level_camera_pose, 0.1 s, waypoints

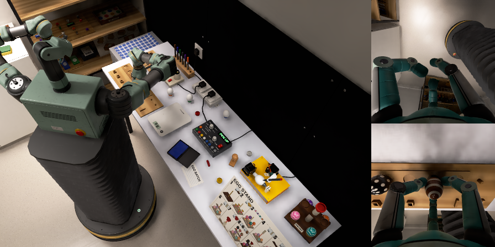R -282 1319 1251, 0 100 0, 8 0 -100, 34, tips 0 -23 146, 22 13 146, -23 13 146. L -715 1095 1217, 0 100 0, 98 0 -19, 10, tips 0 0 147, 16 -10 109, -16 -10 108. Base. Camera 1362, 0 81 58, 100 0 0
R430830563500600500508500400034t500500500i500500500m500500500 L321774554500600500598500481010t500500500i500500500m500500500 B500500500

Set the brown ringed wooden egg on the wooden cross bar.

R442815557500600500508500400019t500509496i490494495m510493496 L321774554500600500598500482010
